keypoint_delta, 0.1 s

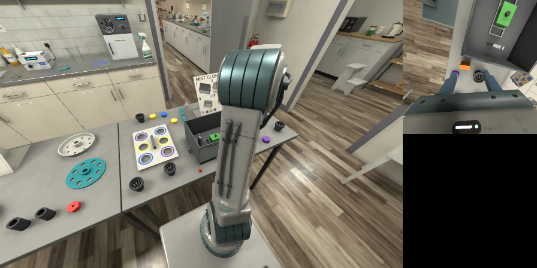R 261 410 523, 1 100 1, -72 0 69, 62. Base. Camera 1431, 0 71 71, 100 0 0

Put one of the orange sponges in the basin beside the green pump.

R531528504494500480501499514 B500500500
